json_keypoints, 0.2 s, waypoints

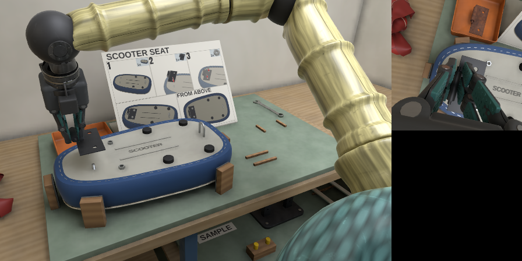R 719 -74 195, 33 -14 -93, -40 -92 0, 14. Camera 113 211 521, 57 -67 -47, -76 -65 0
{"arm": {"points": [680.2, -57.2, 307.5, 726.2, -58.4, 195.4, 712.6, -89.4, 195.3]}}

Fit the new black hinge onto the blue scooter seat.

{"arm": {"points": [684.0, -47.4, 292.4, 727.8, -54.2, 180.4, 719.8, -72.7, 180.2]}}
